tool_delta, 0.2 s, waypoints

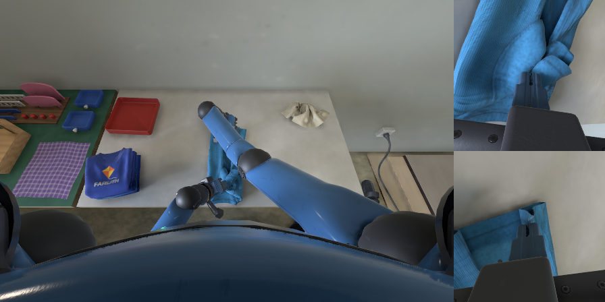R 48 755 507, 56 82 12, 83 -55 -13, 2. L -13 744 237, 47 77 44, 78 -59 20, 2. Base. Camera 785, 0 88 47, 100 0 0

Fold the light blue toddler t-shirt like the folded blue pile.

R500497501495501499498 L499496502501501496498 B500500500
